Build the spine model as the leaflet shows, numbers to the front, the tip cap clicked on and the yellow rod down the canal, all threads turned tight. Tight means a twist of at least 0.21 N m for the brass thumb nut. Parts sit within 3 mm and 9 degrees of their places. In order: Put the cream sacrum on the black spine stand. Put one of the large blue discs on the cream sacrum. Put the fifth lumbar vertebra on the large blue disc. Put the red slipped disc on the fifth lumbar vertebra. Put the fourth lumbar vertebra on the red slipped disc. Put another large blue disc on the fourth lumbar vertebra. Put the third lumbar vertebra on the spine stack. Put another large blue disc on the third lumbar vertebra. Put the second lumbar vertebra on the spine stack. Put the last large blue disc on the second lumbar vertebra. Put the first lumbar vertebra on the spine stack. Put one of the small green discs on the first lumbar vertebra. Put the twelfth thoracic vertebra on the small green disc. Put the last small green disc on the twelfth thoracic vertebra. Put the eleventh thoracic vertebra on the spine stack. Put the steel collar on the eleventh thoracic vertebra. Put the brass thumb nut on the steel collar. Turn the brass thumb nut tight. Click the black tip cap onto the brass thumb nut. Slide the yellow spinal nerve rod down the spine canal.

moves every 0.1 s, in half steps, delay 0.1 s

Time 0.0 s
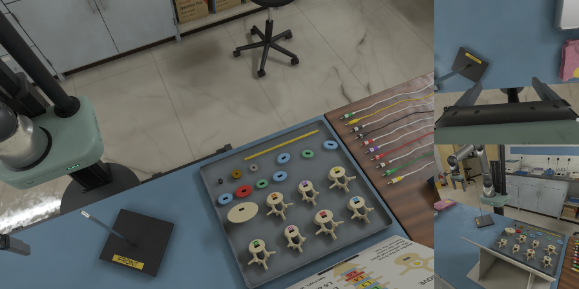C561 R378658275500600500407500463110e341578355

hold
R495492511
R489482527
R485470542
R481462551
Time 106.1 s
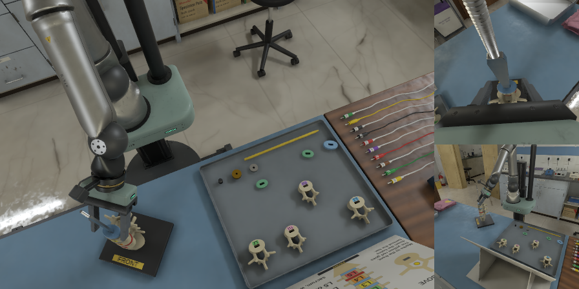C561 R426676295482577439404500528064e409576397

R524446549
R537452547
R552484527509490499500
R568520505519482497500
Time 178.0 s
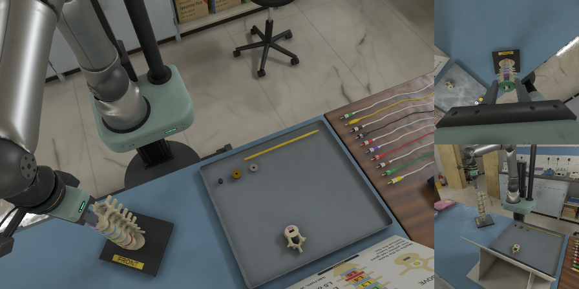C561 R426648293500600500404500528036e422579383

R499544498
R500530500
R498516501
hold
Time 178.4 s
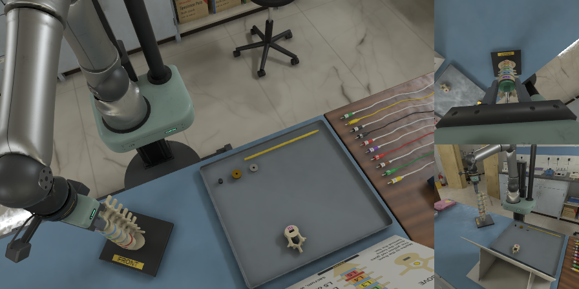C561 R425655293500600500404500528036e423579382

R500500500
hold
R500500500500500500521
hold
hold
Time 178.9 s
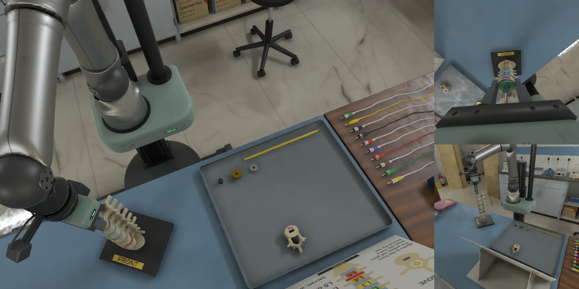C561 R425655293500600500404500528058e423579382

hold
R500494500
R500470500
R500442500
R502424499
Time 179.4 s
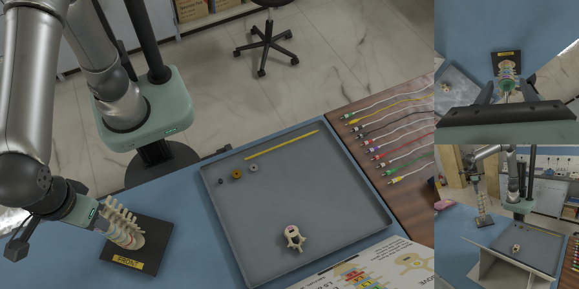C561 R425650293500600500404500528057e422578383

R507418500500496500500
R535426498500474500500
R565440497500450500500
R590462494500440500500
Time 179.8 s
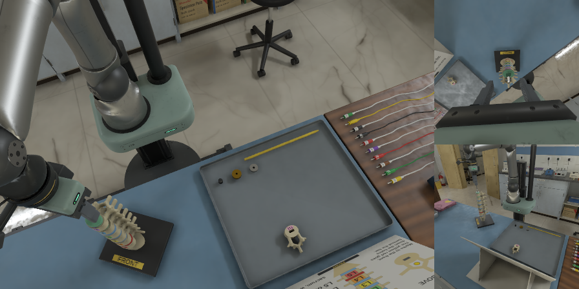C561 R431633293500600500401500515057e423579382

R599484496502438499500
R591508499502436499500
R578528501500430500500
R565540504500422500500e525508495
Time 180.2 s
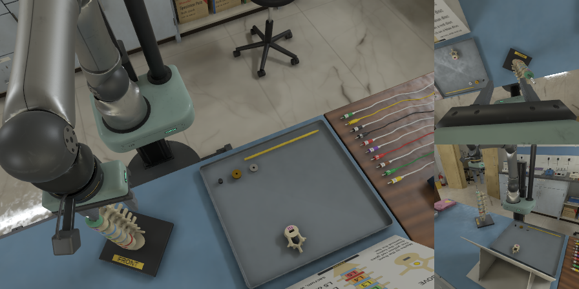C561 R451632292500600500406500466057e429581379

R562550506500418500500
R568560507500418500500
R573568508500418500500
R579574509500418500500
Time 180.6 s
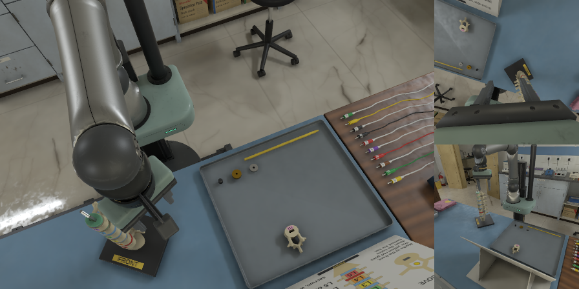C561 R466644293499600500444500417057e435583377

R579572509501418497500
R578572508501418497500
R579574507499418498500
R579572509499418498500
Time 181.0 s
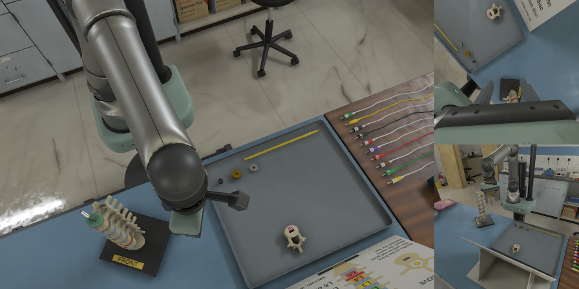C561 R483660295500600500505500400057e442587372

R579572509500418500500e546526479
R579572509500420500500e548532477
R582572510499418498500
R578570508499418498500
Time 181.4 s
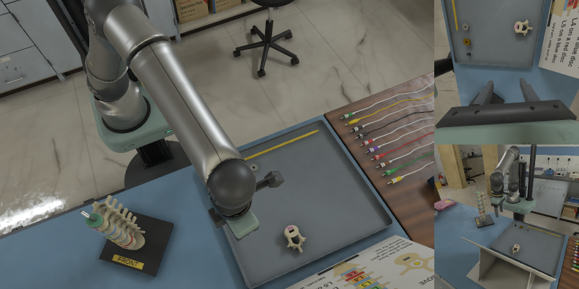C561 R502677297499600500563501423057e452594367

R578572508500418500500
R579574509500420500500
R579572509501420497500
R579570509501418497500
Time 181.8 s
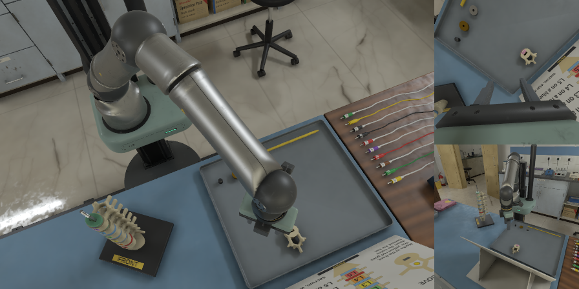C561 R519693299499600500597501475057e462604359

R575568507499422498500e547558473
R562558506499436498500
R548544506499452498500
R524522500500474500500
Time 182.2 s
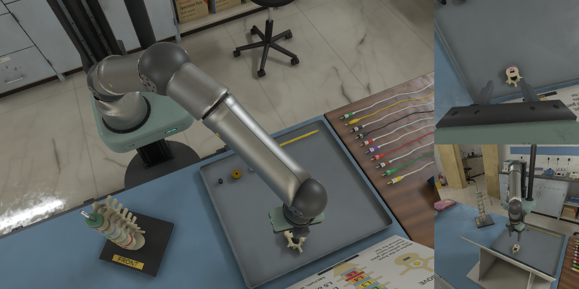C561 R534707301500600500596500529057e470615353

R507506500500492500500
R500500500
hold
R500504500500500500496
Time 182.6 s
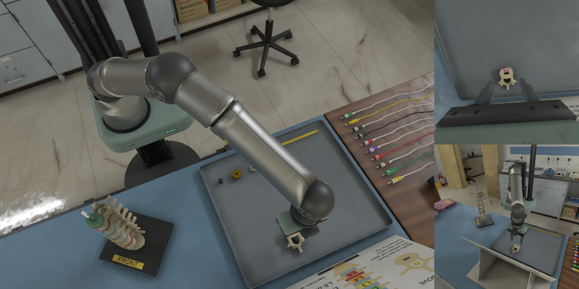C561 R536708301500600500593500536057e471617353

R498518501
R500536500
R500544500500498500500
R500544500
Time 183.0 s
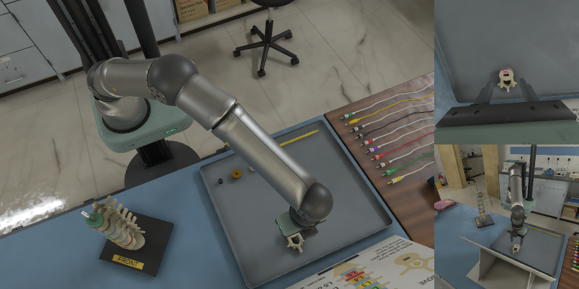C561 R536713301500600500593500537057e471618352

R500538500
R499528498
R499514498
hold
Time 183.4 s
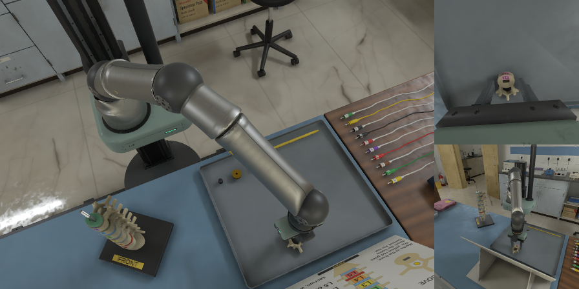C561 R536721301500600500593500537053e473622350

hold
hold
R500500500500500500460
R500500500500500500460
R500500500500500500460
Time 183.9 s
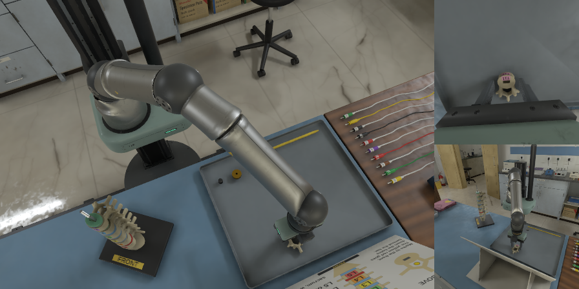C561 R536722301500600500593500537038e473622350

R500500500500500500490
R500482500500500500490
R498452501500500500490
R488428501
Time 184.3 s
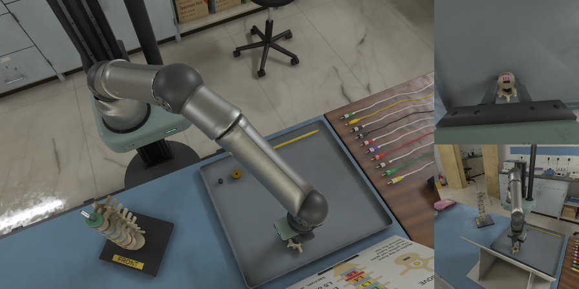C561 R536719301500600500593500537038e472619351

R474416501e470448520
R466424504500516500500e469448526
R465444505500546500500e476458526
R455454504500568500500e476458528
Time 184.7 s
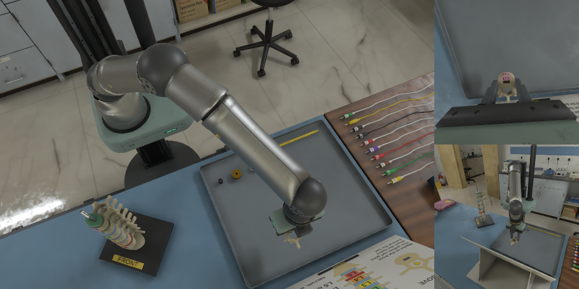C561 R530702301500600499596500528038e465609356

R436444505501578502500e466448535
R422432507501584502500e456442542
R418430507500584500500e451442545
R416430508500584500500
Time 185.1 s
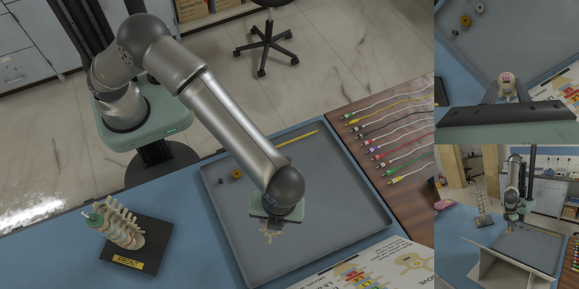C561 R516689302500600499594500467038e456596365

R416428508501584502500
R417428506501584502500
R415428507501584502500
R415428507501584502500
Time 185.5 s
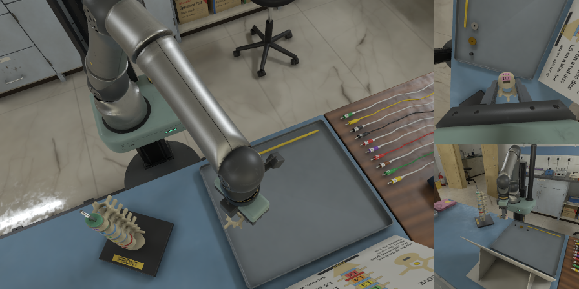C561 R497673304501600499555499416038e443586375

R415430507501584502500
R415430507501584502500
R416428508501584502500
R418428507501584502500
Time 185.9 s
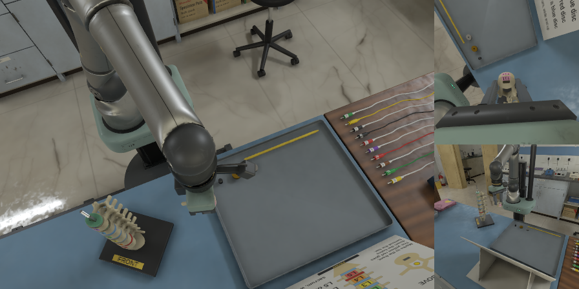C561 R478657306500600500492500400038e430580383

R417428506501584502500
R415428507501584502500
R415428507501584502500
R426438504499586503500
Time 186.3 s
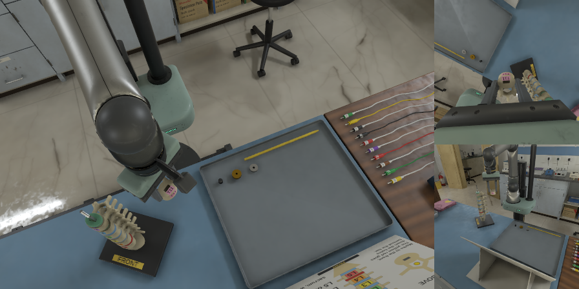C561 R459641308500600500433500426038e418577390

R443454502499590503500
R444464492500584500500
R424466477500568500500
R414476462500564500500
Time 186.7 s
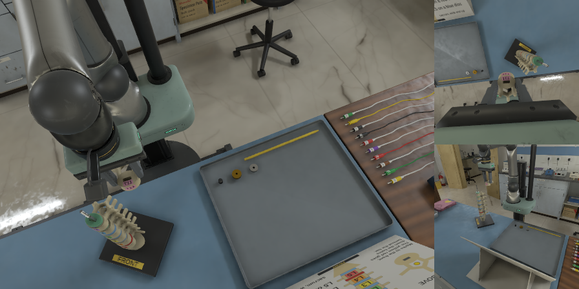C561 R444631307500600500402500481038e413576392

R418494450500570500500
R436514452501558502500
R459532468500532500500
R479530483498512501500
